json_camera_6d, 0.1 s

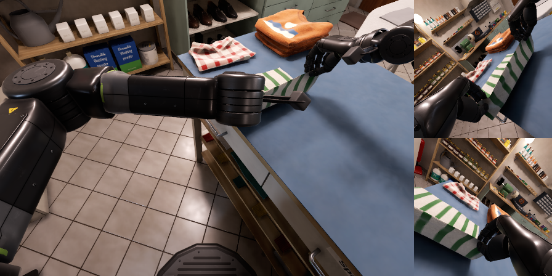R 305 -193 572, -9 37 92, -38 -87 31, 0, tips 17 41 123, 21 57 125, 4 57 124, -12 53 122, -27 55 109. L 71 -84 508, 1 35 93, -6 93 -35, 0, tips 16 -43 122, 21 -57 126, 4 -56 124, -12 -52 122, -27 -54 109. Base. Head 0 49. Camera 1305, 0 -58 -82
{"right": {"position": [0.305, -0.193, 0.572], "rotation": [-0.919, 0.324, -0.225, -0.383, -0.869, 0.314], "gripper": 0.000, "thumb": [0.017, 0.041, 0.123], "index": [0.021, 0.057, 0.125], "middle": [0.004, 0.057, 0.124], "ring": [-0.012, 0.053, 0.122], "little": [-0.027, 0.055, 0.109]}, "left": {"position": [0.071, -0.084, 0.508], "rotation": [0.998, 0.050, -0.034, -0.059, 0.934, -0.353], "gripper": 0.000, "thumb": [0.016, -0.043, 0.122], "index": [0.021, -0.057, 0.126], "middle": [0.004, -0.056, 0.124], "ring": [-0.012, -0.052, 0.122], "little": [-0.027, -0.054, 0.109]}, "base": [0.000, 0.000, 0.000], "head": [-0.001, 0.848]}

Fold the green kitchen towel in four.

{"right": {"position": [0.315, -0.167, 0.578], "rotation": [-0.919, 0.321, -0.229, -0.385, -0.859, 0.339], "gripper": 0.000, "thumb": [0.016, 0.048, 0.120], "index": [0.020, 0.052, 0.123], "middle": [0.004, 0.056, 0.123], "ring": [-0.012, 0.053, 0.122], "little": [-0.027, 0.055, 0.110]}, "left": {"position": [0.080, -0.058, 0.514], "rotation": [0.998, 0.047, -0.036, -0.057, 0.921, -0.386], "gripper": 0.000, "thumb": [0.016, -0.050, 0.120], "index": [0.020, -0.050, 0.123], "middle": [0.004, -0.055, 0.124], "ring": [-0.012, -0.052, 0.122], "little": [-0.027, -0.054, 0.109]}, "base": [0.000, 0.000, 0.000], "head": [-0.001, 0.846]}
